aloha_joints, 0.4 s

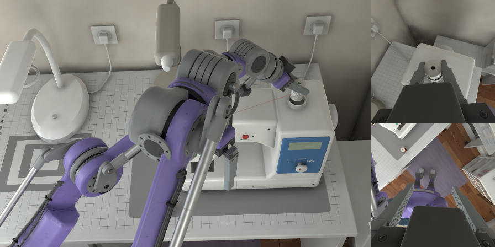R joints -16 6 38 -2 84 17, 340 -83 579, 0 0 -100, 0 -100 0, 80. L joints -10 44 71 10 43 -16, 771 7 367, 63 -24 -74, -36 -93 0, 31. Torso joints 307. Camera 18 -401 1314, 39 46 -80, 70 -71 -6
[-0.176, 0.763, 1.236, 0.170, 0.745, -0.284, 0.39, -0.288, 0.103, 0.657, -0.032, 1.464, 0.289, 1.00, 0.307]

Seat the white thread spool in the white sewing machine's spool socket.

[-0.179, 0.761, 1.301, 0.168, 0.745, -0.281, 0.00, -0.288, 0.103, 0.657, -0.032, 1.464, 0.289, 1.00, 0.307]
